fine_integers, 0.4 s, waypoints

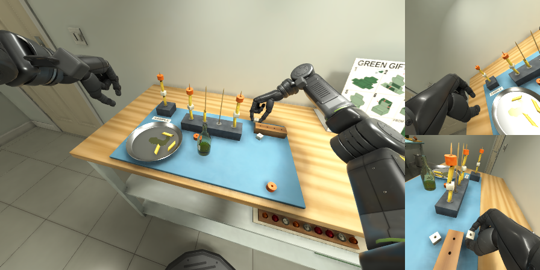R 602 -324 44, -31 21 -93, 56 83 0, 7, tips 15 32 125, 16 63 125, 7 44 70, -10 40 62, -21 40 56. L 520 171 224, 34 -6 -94, -90 27 -34, 10, tips 15 -29 125, 15 -64 126, 6 -44 74, -10 -40 66, -22 -39 59. Base. Head -8 35. Camera 163 -13 408, 71 -11 -70, -14 -99 2
60229,-32429,4382,-8033,-26497,-1561,659,1481,3194,12451,1554,6301,12543,666,4406,7012,-985,4036,6187,-2113,3998,5594,52033,17148,22450,-17266,22997,-3695,999,1452,-2899,12452,1515,-6412,12580,587,-4385,7418,-953,-4001,6589,-2150,-3903,5925,0,0,0,-1382,6106

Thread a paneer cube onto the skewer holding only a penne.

60145,-32436,5559,-8031,-26492,-1551,0,1497,3651,12349,1608,5873,12444,659,4397,6987,-992,4038,6160,-2061,4022,5573,52029,17163,22451,-17267,22996,-3702,1030,1462,-2868,12448,1493,-6447,12580,573,-4377,7420,-955,-4008,6532,-2135,-3904,5929,-1,-2,-2,-1379,6107
